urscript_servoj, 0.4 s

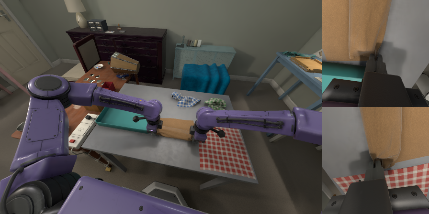R joints 116 31 52 115 -55 -72 0, 418 -106 22, -4 -1 -100, 100 3 -4, 3. L joints 111 39 57 118 -60 -78 6, 411 126 21, -3 0 -100, -100 -3 3, 6. Torso joints 637. Base. Camera 126 18 590, 64 15 -75, 23 -97 0
servoj([2.0295, 0.5470, 0.9080, 2.0063, -0.9673, -1.2585, -0.0002]) # right
rq_move(246) # right
servoj([1.9442, 0.6853, 0.9931, 2.0665, -1.0478, -1.3642, 0.1042]) # left
rq_move(240) # left
set_torso([0.637])
set_base([0.000, 0.000, 0.0000])

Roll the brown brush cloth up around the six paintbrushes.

servoj([2.0616, 0.5726, 0.8943, 2.1402, -0.9660, -1.2486, 0.0748]) # right
rq_move(245) # right
servoj([1.9713, 0.7221, 0.9729, 2.2063, -1.0421, -1.3654, 0.1971]) # left
rq_move(241) # left
set_base([0.000, 0.000, -0.0001])
